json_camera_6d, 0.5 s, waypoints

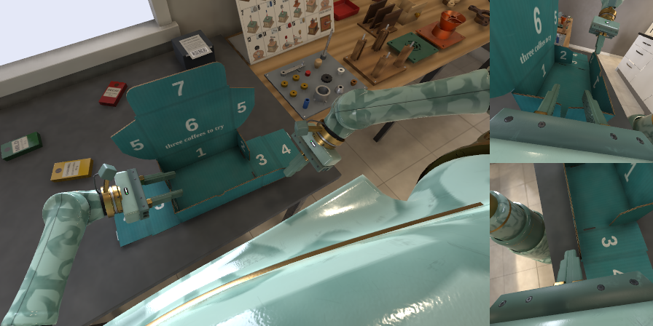R 115 21 609, -51 62 60, -45 -78 42, 0. L -175 53 586, 84 -21 50, 46 78 -43, 44. Base. Head -30 61. Camera 611, 0 -48 -88
{"right": {"position": [0.115, 0.021, 0.609], "rotation": [-0.731, 0.056, -0.680, -0.453, -0.785, 0.422], "gripper": 0.000}, "left": {"position": [-0.175, 0.053, 0.586], "rotation": [0.300, -0.593, -0.748, 0.456, 0.777, -0.433], "gripper": 0.044}, "base": [0.000, 0.000, 0.000], "head": [-0.517, 1.067]}

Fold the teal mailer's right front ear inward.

{"right": {"position": [0.048, -0.005, 0.662], "rotation": [-0.605, -0.044, -0.795, -0.490, -0.766, 0.415], "gripper": 0.015}, "left": {"position": [-0.174, 0.058, 0.592], "rotation": [0.308, -0.597, -0.741, 0.454, 0.777, -0.437], "gripper": 0.045}, "base": [0.000, 0.000, 0.000], "head": [-0.517, 1.067]}
